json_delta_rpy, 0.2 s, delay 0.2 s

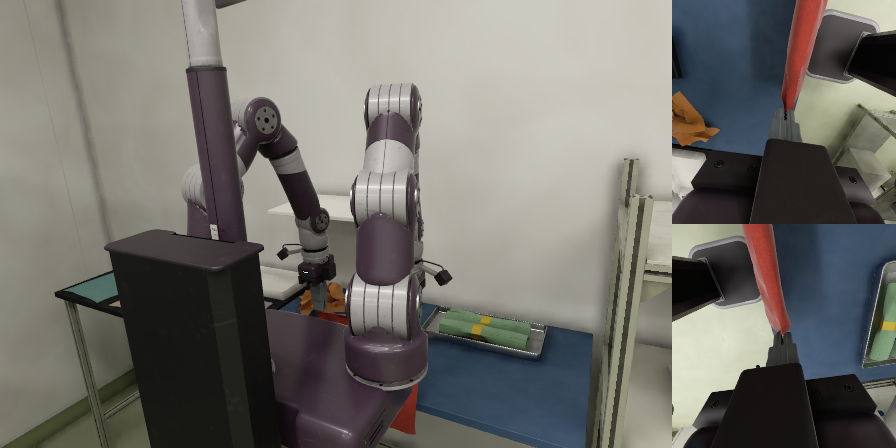R 331 -116 990, 3 1 -100, 100 -1 3, 1. L 330 119 988, 2 0 -100, -100 -1 -2, 2. Base. Camera -503 -461 1480, 82 51 -27, 51 -86 -6

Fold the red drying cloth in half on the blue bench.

{"right": {"position": {"x": 23.7, "y": -0.3, "z": -2.3}, "rotation": {"roll": -0.1, "pitch": -1.4, "yaw": 0.0}, "grip": 0.00}, "left": {"position": {"x": 24.3, "y": 0.2, "z": -2.3}, "rotation": {"roll": 0.4, "pitch": -1.0, "yaw": 0.0}}}
